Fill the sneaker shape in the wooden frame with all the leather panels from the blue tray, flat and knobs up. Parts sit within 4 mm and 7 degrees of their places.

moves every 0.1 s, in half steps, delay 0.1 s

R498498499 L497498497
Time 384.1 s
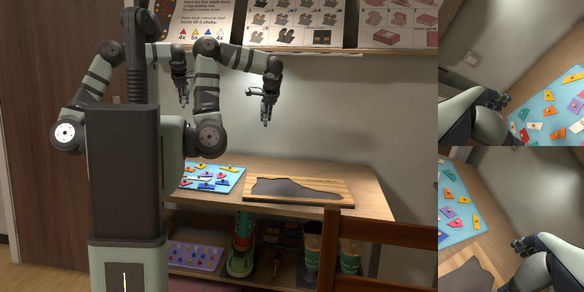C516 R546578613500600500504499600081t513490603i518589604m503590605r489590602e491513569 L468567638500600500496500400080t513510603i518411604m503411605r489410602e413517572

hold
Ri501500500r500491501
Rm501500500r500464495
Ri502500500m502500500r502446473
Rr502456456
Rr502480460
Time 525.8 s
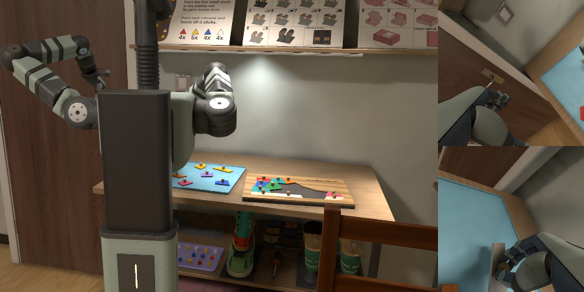C516 R458632667500600500480500598008t513527604i520548605m505546605r491534554e500535611 L381566643500600500493500400080t513510603i518411604m503411605r489410602e338521568

R605498441498486501500
R605498441500486500500
R603498439500486500500
R603500439498486501500
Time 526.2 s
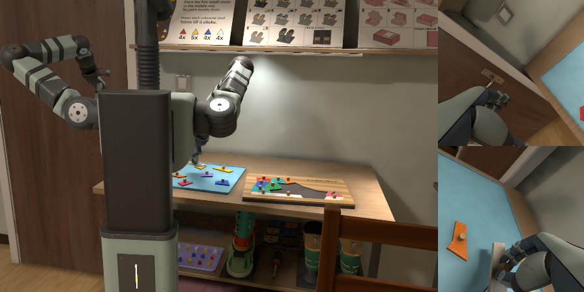C516 R478632656500600500471500596008t513527604i520548605m505546605r491534554e522529606 L381566643500600500493500400080t513510603i518411604m503411605r489410602e338521568

R605500441499486502500
R605498441501486502500
R603498441500486500500e601508421
R603498441500486500500
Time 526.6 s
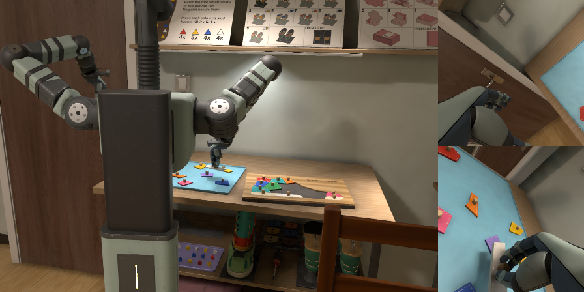C516 R501632643499600500461500592008t513527604i520548605m505546605r491534554e545528593 L381566643500600500493500400080t513510603i518411604m503411605r489410602e338521568

R604498443500486500500
R604500443500486500500
R603500441500486500500
R601500442500486500500
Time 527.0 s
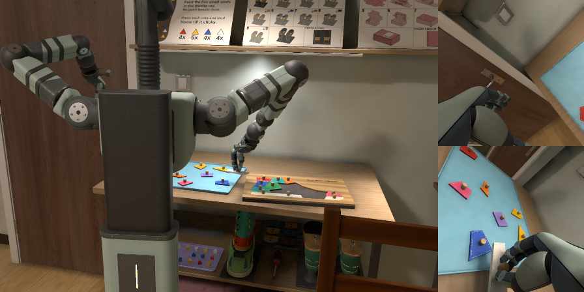C516 R526632629499600500451500587008t513527604i520548605m505546605r491534554e564530571 L382566643500600500493500400080t513510603i518411604m503411605r489410602e338521568

R601500442500486500500e508482443
R603500441498488501500e483460484
R603500441498488499500e474460512
R605500441499488498500e479476527
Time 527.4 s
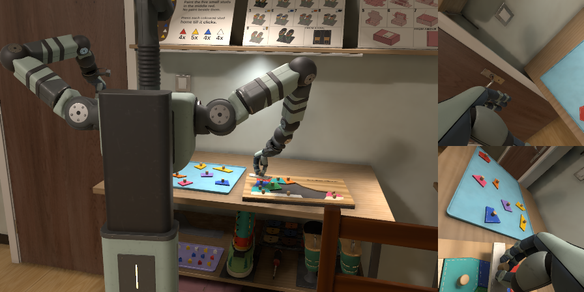C516 R549632616498600500442499582008t513527604i520548605m505546605r491534554e566527558 L382566643500600500493500400080t513510603i518411604m503411605r489410602e338521568

R605502441500488500500e491498526
R605500441500486500500e507518508
R603500441500486500500e521530485
R600500442500488500500
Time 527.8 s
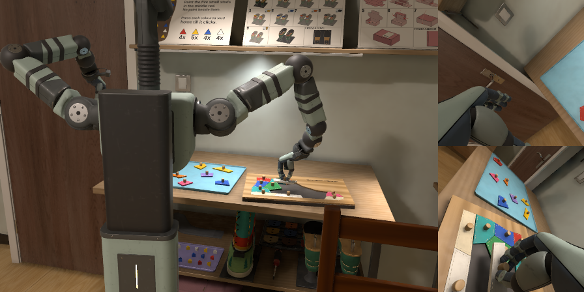C516 R572632603499600499434500575008t513527604i520548605m505546605r491534554e564526561 L382566644500600500493500400080t513510603i518411604m503411605r489410602e338521568

R592506447500488500500
R578514455500490500500
R561520467500492500500
R537526478
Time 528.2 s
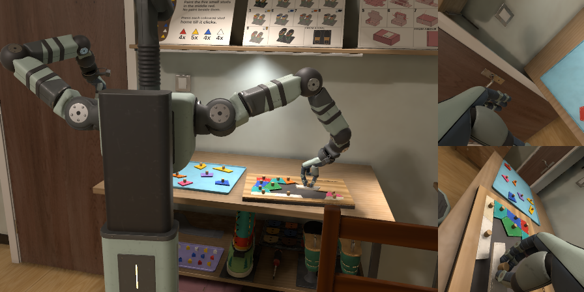C516 R591634592499600499428500569008t513527604i520548605m505546605r491534554e571535555 L382566643500600500493500400080t513510603i518411604m503411605r489410602e338521568

R517526488
R505520494
R499510498
hold
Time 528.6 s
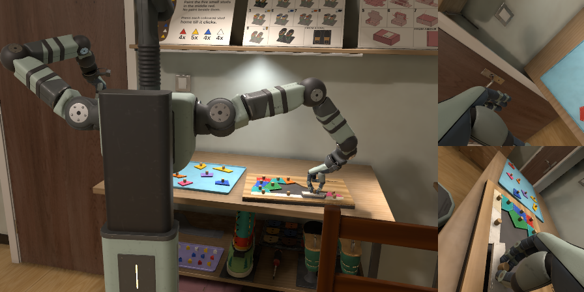C516 R595639590499600499427500568008t513527604i520548605m505546605r491534554e574543553 L382566643500600500493500400080t513510603i518411604m503411605r489410602e338521568

hold
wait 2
R498498499
R494498500
hold
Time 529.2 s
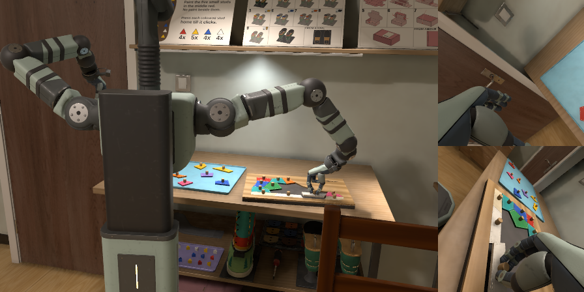C516 R594640590499600499427500568008t513527604i520548605m505546605r491534554e574543553 L382566643500600500493500400080t513510603i518411604m503411605r489410602e338521568

hold
hold
R499500498499498498500
R499504498
R499506498
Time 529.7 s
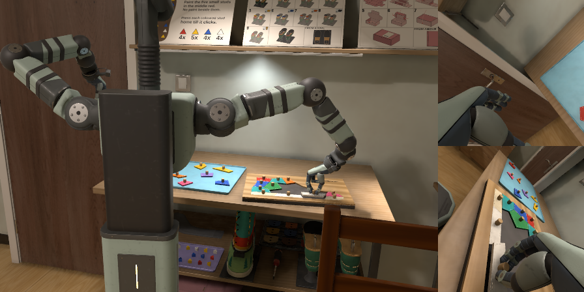C516 R594640590499600499427500568008t513527604i520548605m505546605r491534554e574543553 L382566643500600500493500400080t513510603i518411604m503411605r489410602e338521568

R499508498
R499506498
R499504496
R496502495
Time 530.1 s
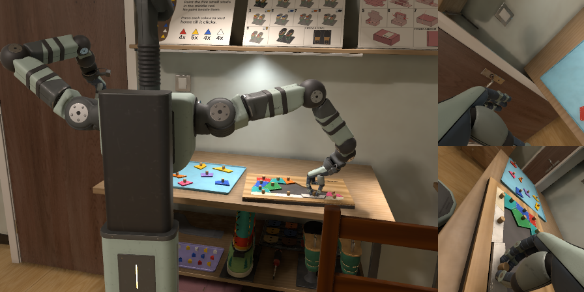C516 R594642590500600499426501568008t513527604i520548605m505546605r491534554e574544553 L382566643500600500493500400080t513510603i518411604m503411605r489410602e338521568

hold
hold
hold
R499500498t500501500
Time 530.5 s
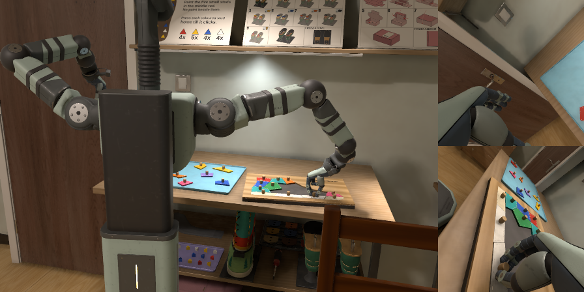C516 R594642590500600499426501568008t513527604i520548605m505546605r491534554e574544553 L382566643500600500493500400080t513510603i518411604m503411605r489410602e338521568

Rt499500500i500499500
R497500497t500499500i500501500m500501500
R497498497t500499500
R499492498t500499500i500502500m500502500
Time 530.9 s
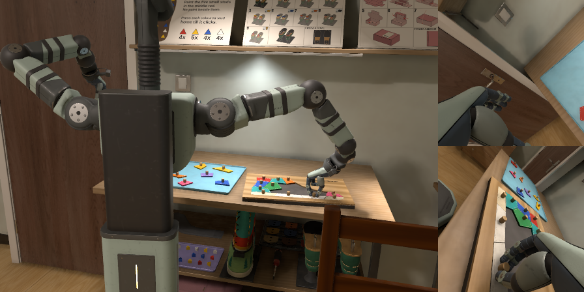C516 R594642589500600499426501568008t512526604i520548605m505546605r491534554e574544553 L382566643500600500493500400080t513510603i518411604m503411605r489410602e338521568

R498482499t500498500i500502500m500502500
R494472500t500495500i500506500m500506500
R489464505i500507500m500509500r500500501
R473470514502498499500t500497500
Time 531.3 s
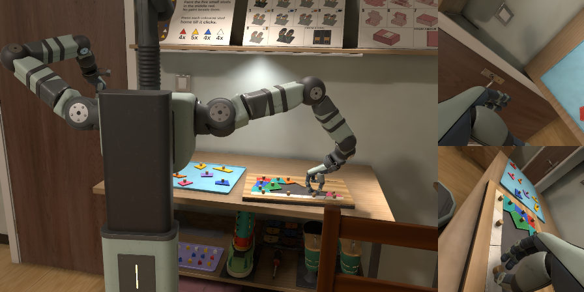C516 R594638590500600499426501568016t512523604i520553605m505551605r491534554e573542554 L382566643500600500493500400080t513510603i518411604m503411605r489410602e338521568

R455480524t501500500
R435490534500496500500t500501500
R419496543
R407498551500496500500e474468539
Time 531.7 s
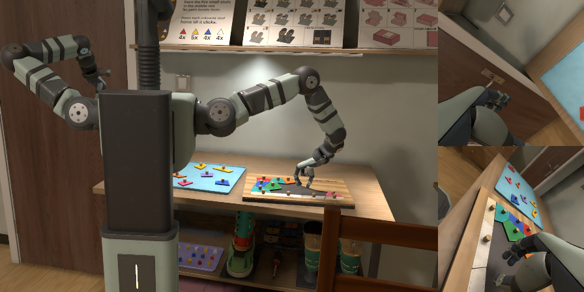C516 R583635596500600499425500566022t513522604i520557605m505557605r491534555e570534558 L382566643500600500493500400080t513510603i518411604m503411605r489410602e338521568

R399496554500494500500e472470540
R393496554500494500500e470474545
R387498553500494500500e466478546
R382498553500496500500
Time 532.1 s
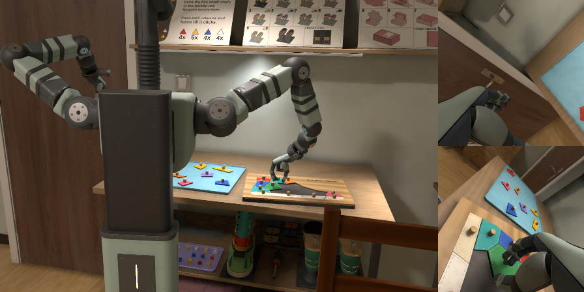C516 R561635609500600499423501563022t513522604i520557605m505557605r491534555e563528568 L382566643500600500493500400080t513510603i518411604m503411605r489410602e338521568

R377498550500496500500
R374496545500494500500
R370498540
R368498534502496499500
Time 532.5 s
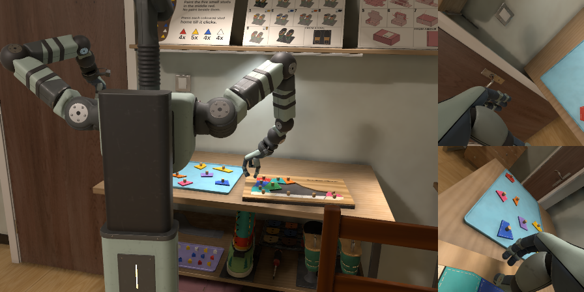C516 R533635620500600499420501560022t513522604i520557605m505557605r491534555e555524579 L382566643500600500493500400080t513510603i518411604m503411605r489410602e338521568

R370498527502494499500
R375498521
R381498515501496502500
R390498510501496502500
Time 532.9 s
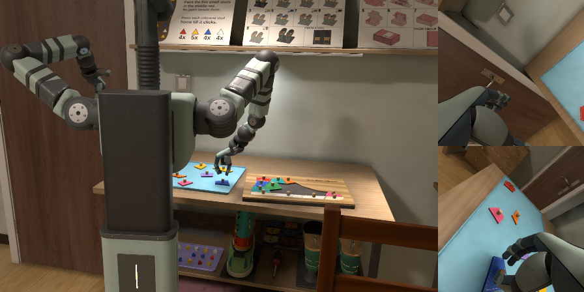C516 R505635627500600500419501558022t513522604i520557605m505557605r491534555e542523591 L381566643500600500493500400080t513510603i518411604m503411605r489410602e338521568

R400498508500496500500
R410498507500496500500
R420498506502496499500
R434500503
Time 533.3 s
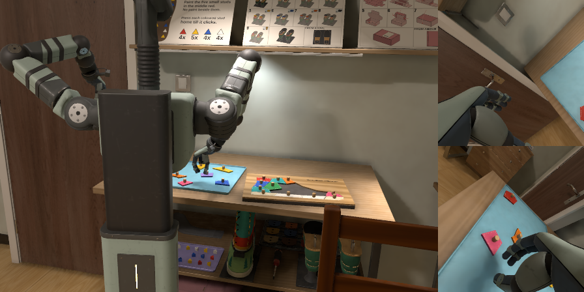C516 R483635629500600499417501555022t513522604i520557605m505557605r491534555e528523600 L381566643500600500493500400080t513510603i518411604m503411605r489410602e338521568

R444500502501498502500
R456500501
R466504500500498500500
R477510499
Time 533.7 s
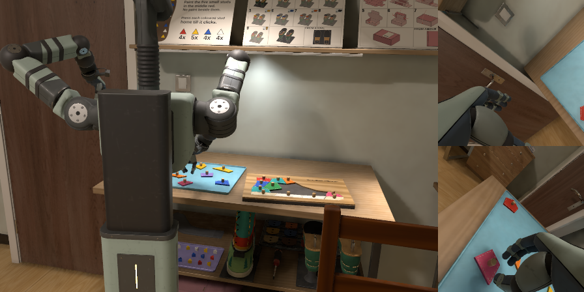C516 R471635630500600500416500554022t513522604i520557605m505557605r491534555e519523603 L381566643500600500493500400080t513510603i518411604m503411605r489410602e338521568

R485512498
R494512500
R498508501
R501504498
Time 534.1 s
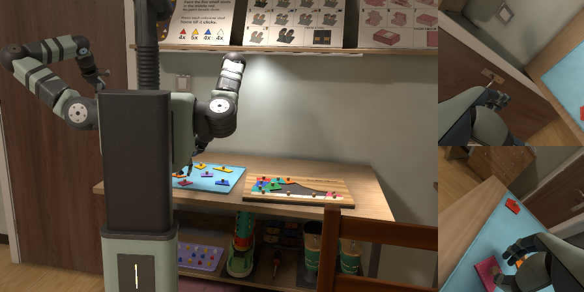C516 R468638631500600500416500554022t513522604i520557605m505557605r491534555e515526605 L381566643500600500493500400080t513510603i518411604m503411605r489410602e338521568

hold
hold
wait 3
R504500499
hold
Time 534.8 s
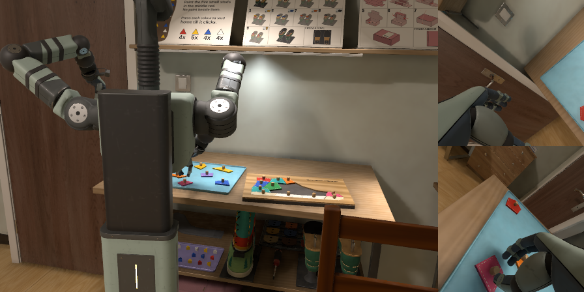C516 R468638630500600500416500554022t513522604i520557605m505557605r491534555e515526606 L381566643500600500493500400080t513510603i518411604m503411605r489410602e338521568

hold
hold
R502506499
R502516499
R501522498
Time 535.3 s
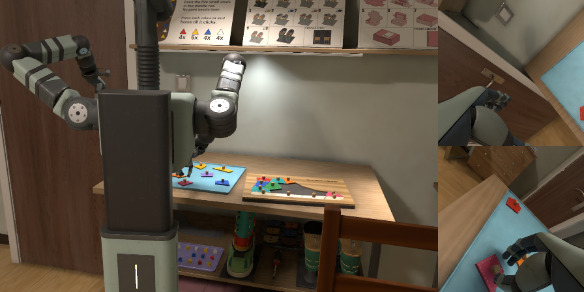C516 R469639631500600500416500554022t513522604i520557605m505557605r491534555e515527606 L381566643500600500493500400080t513510603i518411604m503411605r489410602e338521568

R499524498
R500522500
R502514499
R501506498
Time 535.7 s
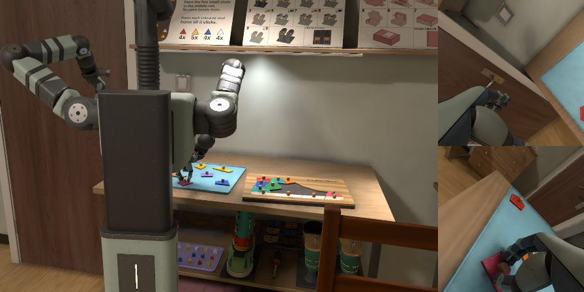C516 R468644631500600500416500554022t513522604i520557605m505557605r491534555e515532609 L381566643500600500493500400080t513510603i518411604m503411605r489410602e338521568

hold
hold
Rt500502500i500498500m500498500
Rt500505500i500495500m500495500
Ri500495500
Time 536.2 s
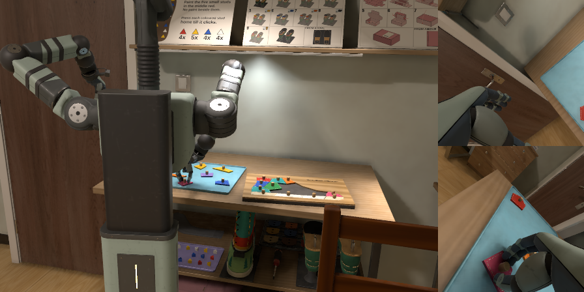C516 R468645631500600500416500554020t513523604i520556605m505556605r491534555e515532609 L381566643500600500493500400080t513510603i518411604m503411605r489410602e338521568

Rt500504500i500494500m500495500
Rt500504500i500494500m500495500
Rt500504500i500494500m500495500
Rt500504500i500494500m500495500
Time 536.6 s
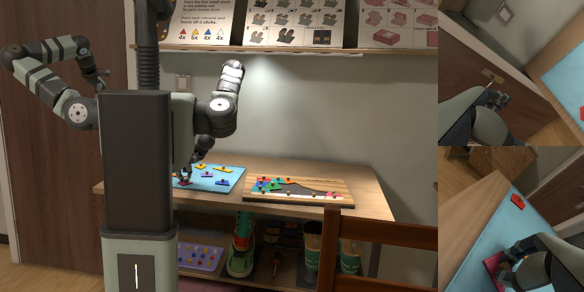C516 R468645631500600500416500554010t513528604i520550606m505550605r491534555e515532609 L381566643500600500493500400080t513510603i518411604m503411605r489410602e338521568

Rt500499500i499499500
Rt500502499i499498499m500499499
R503494497r500500499
R503486497
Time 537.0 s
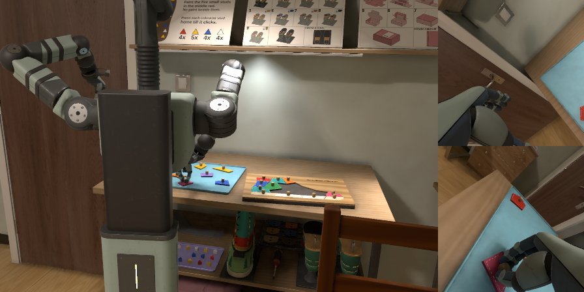C516 R468645631500600500416500554008t512527605i520548606m505547606r491534555e515532609 L381566643500600500493500400080t513510603i518411604m503411605r489410602e338521568

R501474498r500500498
R499470498e509478489
R502480499e508486493
R502492499
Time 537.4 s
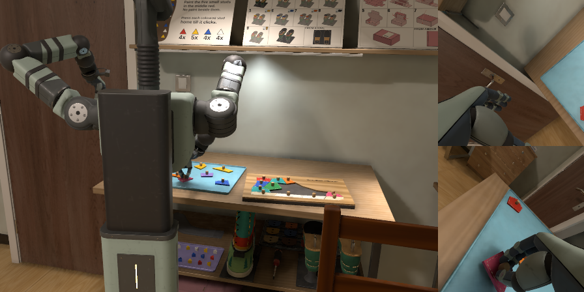C516 R468640631500600500416500554007t512528604i520548606m505548605r491534553e516528607 L381566643500600500493500400080t513510603i518411604m503411605r489410602e338521568

hold
hold
R501492498
R503482497
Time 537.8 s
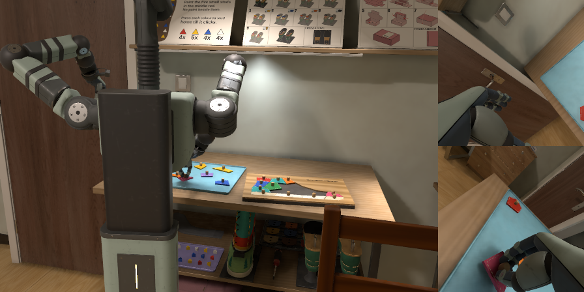C516 R468639631500600500416500554007t512528604i520548606m505548605r491534553e516528607 L381567644500600500493500400080t513510603i518411604m503411605r489410602e338521568

R508472498500502500500
R516466497500506500500
R536470495500516500500
R560482492500528500500
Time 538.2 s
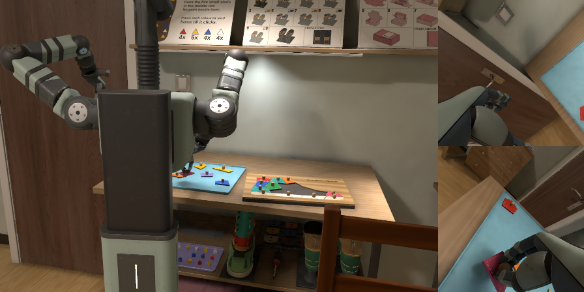C516 R471633630500600500418500557007t512528604i520548606m505548605r491534553e517523604 L381566643500600500493500400080t513510603i518411604m503411605r489410602e338521568

R587492490500540500500
R608496490501548502500
R620498489501554502500
R624500487500556500500
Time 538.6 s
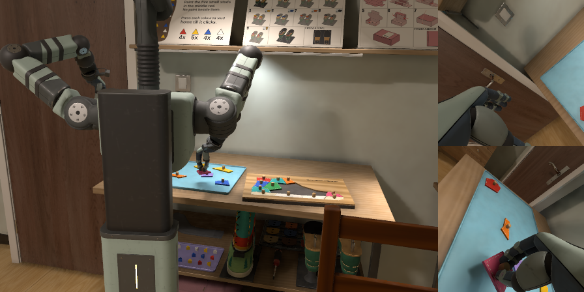C516 R491632629499600500440500580007t512528604i520548606m505548605r491534553e529519597 L381566643500600500493500400080t513510603i518411604m503411605r489410602e338521568

R624500487499556498500
R624500487499558498500
R624500489500558500500
R624500489500558500500
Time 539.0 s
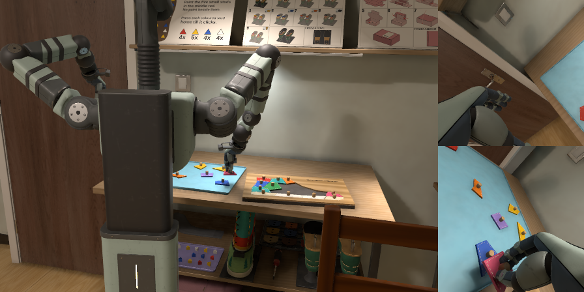C516 R515632626499600500473500596007t512528604i520548606m505548605r491534553e543518587 L381566643500600500493500400080t513510603i518411604m503411605r489410602e338521568

R624500489499558498500
R624500489499556498500
R624500487500556500500
R624500487498558501500e513500481
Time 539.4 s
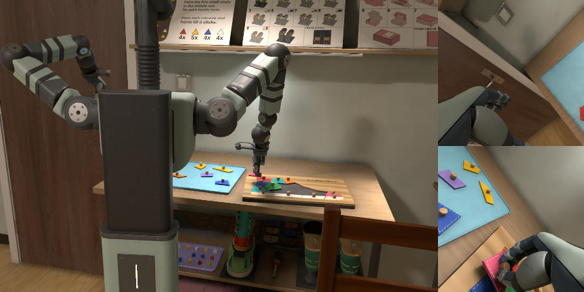C516 R546632623499600500522500598007t512528604i520548606m505548605r491534553e549517579 L381566643500600500493500400080t513510603i518411604m503411605r489410602e338521568

R622500488498556499500
R616502490499554498500
R600510491499546498500
R581518492499538498500
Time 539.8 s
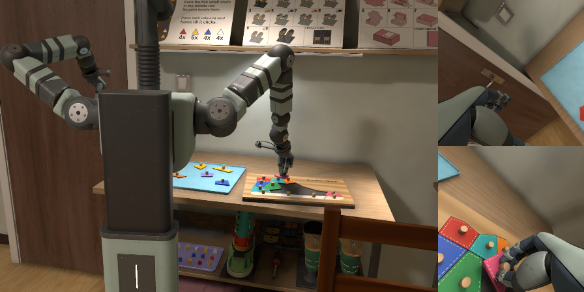C516 R572633621498600500559501580007t512528604i520548606m505548605r491534553e552518576 L382566643500600500493500400080t513510603i518411604m503411605r489410602e338521568

R555524494500526500500
R530526495500514500500
R511522496
R501514498499502498500
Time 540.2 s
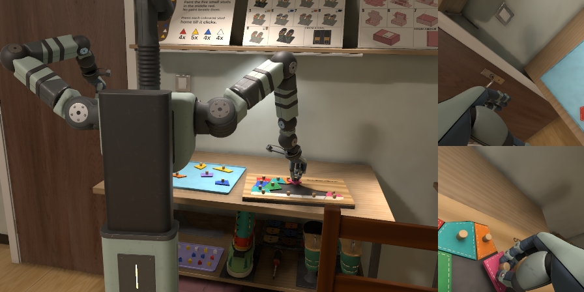C516 R582638620498600500572501569007t512528604i520548606m505548605r491534553e555524578 L382566643500600500493500400080t513510603i518411604m503411605r489410602e338521568

hold
hold
R499498498
hold
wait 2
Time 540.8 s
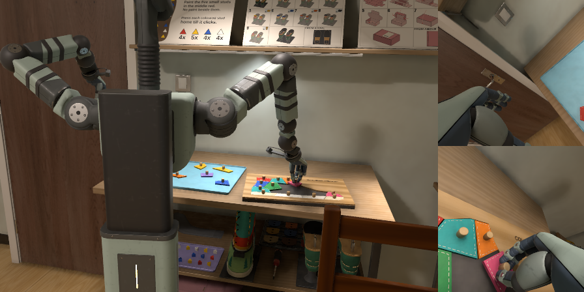C516 R582639620499600500572501569007t512528604i520548606m505548605r491534553e555525579 L382566643500600500493500400080t513510603i518411604m503411605r489410602e338521568

R498498499
R496498499
hold
hold
hold
